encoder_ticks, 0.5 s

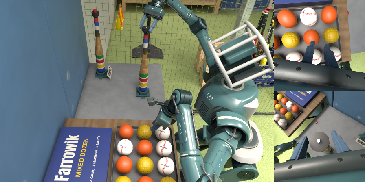R joints 134 53 -94 69 -46 92 -31, 486 -273 476, 31 63 -71, 89 -46 -1, 59. L joints 110 69 -65 132 104 -103 58, 345 249 295, 42 -6 -91, -13 -99 0, 24. Torso joints 199. Base. Camera 305 870 1030, 14 -74 -66, -98 -21 2
3573,2654,977,2833,1526,3098,1691,59,3300,2834,1304,3554,3233,875,2711,24,199,0,0,2048

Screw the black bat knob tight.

3595,2671,961,2879,1501,3060,1748,40,3300,2834,1303,3555,3233,875,2711,24,200,0,0,2048
